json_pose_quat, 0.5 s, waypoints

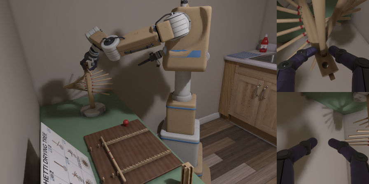R 358 -257 285, 89 11 -44, -7 99 11, 19, tips 0 -18 146, 0 17 147. L 613 102 341, 60 -25 -76, 70 63 34, 20, tips 0 18 146, 0 -18 147. Base. Camera -71 1108 654, 29 -87 -39, -95 -30 -5
{"right": {"position": [0.358, -0.257, 0.285], "rotation": [0.524, -0.001, 0.849, 0.067], "gripper": 0.019, "thumb": [0.000, -0.018, 0.146], "index": [0.000, 0.017, 0.147]}, "left": {"position": [0.613, 0.102, 0.341], "rotation": [0.344, 0.428, 0.835, 0.027], "gripper": 0.020, "thumb": [0.000, 0.018, 0.146], "index": [0.000, -0.018, 0.147]}, "base": [0.000, 0.000, 0.000]}

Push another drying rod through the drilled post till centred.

{"right": {"position": [0.358, -0.257, 0.284], "index": [0.000, 0.018, 0.147]}, "left": {"position": [0.613, 0.101, 0.341], "gripper": 0.009, "thumb": [0.000, 0.014, 0.146], "index": [0.000, -0.012, 0.147]}}
